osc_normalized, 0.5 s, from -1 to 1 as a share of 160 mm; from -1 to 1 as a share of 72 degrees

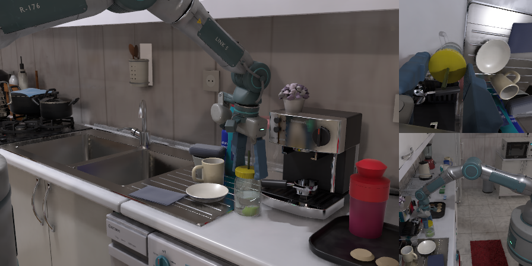R 731 -130 119, 2 13 -99, 17 98 13, 69. Camera -115 -745 439, 73 65 -21, 67 -74 0

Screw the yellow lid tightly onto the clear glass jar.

[0.128, -0.079, -0.002, -0.006, 0.004, -0.543, -0.15]
